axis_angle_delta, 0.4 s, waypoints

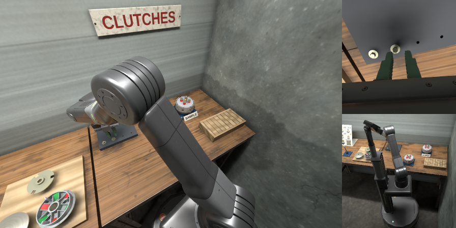R -99 576 919, 1 0 -100, 94 -35 1, 21. Base. Head 50 45. Camera -120 66 1476, 46 54 -71, 77 -64 0

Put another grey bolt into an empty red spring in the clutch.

position: -0.6 0.7 -0.5; rotation: 0.03 0.04 1.00 9.6
